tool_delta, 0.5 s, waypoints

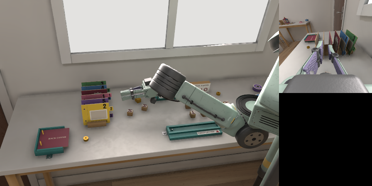R -53 691 953, -97 17 -17, -16 8 98, 14. Base. Camera 815, 1 58 81, 100 -2 0

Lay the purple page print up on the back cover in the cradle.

R481491551501505500500 B500500500
